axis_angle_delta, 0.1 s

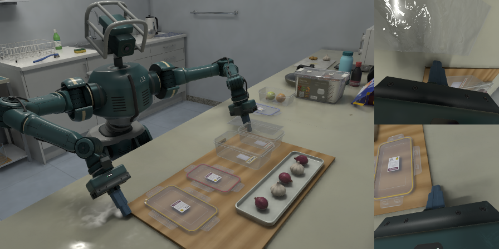R 627 -287 16, 68 13 -72, 21 -98 2, 0. L 475 365 16, 34 10 -94, 91 22 35, 0. Base. Camera 1276 -529 569, -74 53 -41, 59 81 -4

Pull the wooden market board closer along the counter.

right position: -4.4 -0.4 -0.1; rotation: -0.05 0.97 0.25 3.9
left position: -3.8 -1.8 0.0; rotation: -0.48 0.84 -0.25 4.0
base: 0.0 0.0 0.0
